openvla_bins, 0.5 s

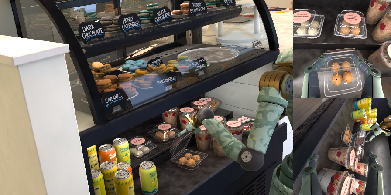R 439 147 1519, -82 57 5, -56 -78 -27, 83, tips 0 -50 96, 0 49 97. L 159 154 1523, -42 48 77, 75 -29 59, 36, tips 0 23 96, 0 -23 96. Camera 1342, -10 -94 -33

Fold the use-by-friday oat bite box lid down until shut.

128 128 128 128 128 128 255 128 128 128 128 128 128 169 170 110 128 128 128 108 128 128 128 128 128 128
